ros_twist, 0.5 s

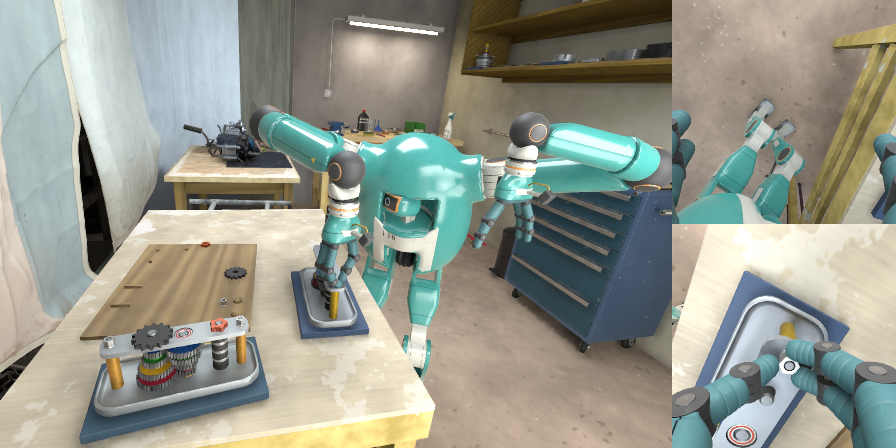R 532 -95 126, 1 0 -100, 87 -50 1, 6, tips 0 -12 145, 12 10 145, -12 12 146. L 359 231 217, 0 0 -100, 69 -73 0, 126, tips 0 75 145, 12 -74 147, -12 -74 147. Base. Camera 1170 75 503, -90 -26 -36, -30 95 7

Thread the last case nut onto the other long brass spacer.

right_twist: {linear: {x: 0.000, y: 0.000, z: 0.005}, angular: {x: 0.00, y: 0.00, z: 0.00}}
right_gripper: {position: 0.023}
right_thumb: {thumb_x: 0.000, thumb_y: -0.006, thumb_z: 0.001}
right_index: {index_x: 0.000, index_y: 0.005, index_z: 0.001}
right_middle: {middle_x: 0.000, middle_y: 0.005, middle_z: 0.001}
left_twist: {linear: {x: 0.000, y: 0.000, z: 0.000}, angular: {x: 0.00, y: 0.00, z: 0.00}}
left_gripper: {position: 0.126}
left_thumb: {thumb_x: 0.000, thumb_y: 0.000, thumb_z: 0.000}
left_index: {index_x: 0.000, index_y: 0.000, index_z: 0.000}
left_middle: {middle_x: 0.000, middle_y: 0.000, middle_z: 0.000}
cmd_vel: {linear: {x: 0.000, y: 0.000}, angular: {z: 0.000}}
